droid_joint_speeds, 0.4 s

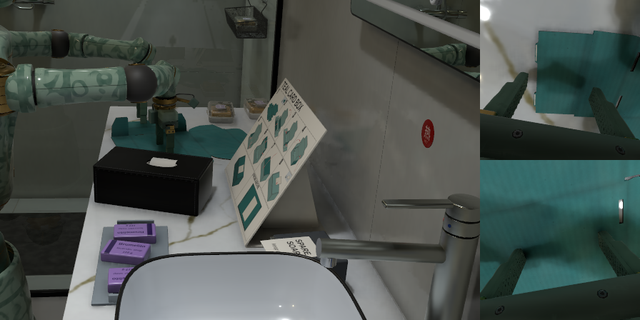R joints 107 13 -102 76 123 -94 95, 579 -43 15, 1 0 -100, -7 -100 0, 94. L joints 96 37 -83 83 122 -108 69, 590 203 28, -4 -8 -100, -19 -98 9, 79. Torso joints 196. Base. Camera -17 -1657 658, 43 82 -37, 89 -45 5

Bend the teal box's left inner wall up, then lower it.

[0.00, 0.00, 0.00, -0.01, 0.00, 0.00, -0.01, 0.14, -0.06, -0.05, 0.00, -0.05, -0.08, 0.06, -0.04, 0.28, 0.000, 0.000, 0.000, 0.000]
